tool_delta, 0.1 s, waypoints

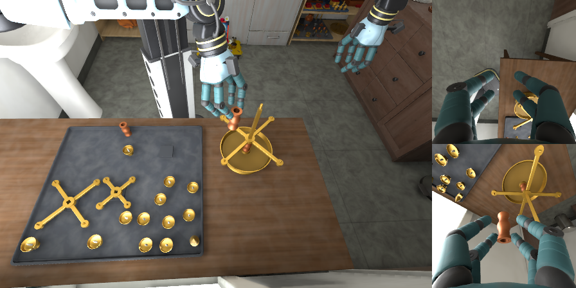R 50 365 333, 31 91 -29, 67 0 74, 39, tips 18 -28 131, 19 28 131, -19 19 134, -19 -18 134. L 445 388 558, 0 100 0, 9 0 -100, 32, tips 19 24 131, 19 -24 131, -19 -24 131, -19 24 131. Base. Camera 686, 4 85 52, 100 -5 0

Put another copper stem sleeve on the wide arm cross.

R459589466499500500501i500500500m500488497r500512496 L501500500500500500501i500499500m500500500r500501500 B500500501
